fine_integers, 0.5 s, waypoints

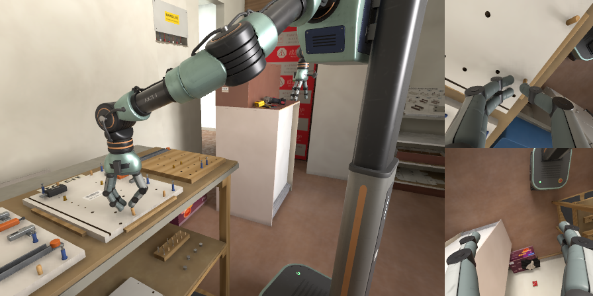R 349 -383 279, 0 0 -100, 0 100 0, 126, tips 0 -75 146, 12 74 147, -12 74 147. L 321 648 66, 0 0 -100, -71 -70 0, 9, tips 0 10 142, 12 -16 147, -12 -16 146. Base. Camera -255 897 393, 65 -70 -29, -73 -68 0
34938,-38336,27908,1,-31406,-60,12610,0,-7490,14558,1151,7364,14674,-1151,7364,14673,32097,64778,6566,-28989,12076,45,851,0,987,14156,1151,-1581,14657,-1152,-1567,14645,0,0,0

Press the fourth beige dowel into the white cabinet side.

34997,-38155,27967,0,-31395,-24,12610,0,-7487,14559,1151,7360,14675,-1151,7360,14675,31615,64552,5298,-29016,12042,39,2515,0,2727,14887,1151,-1589,14652,-1151,-1601,14657,1,-2,-1
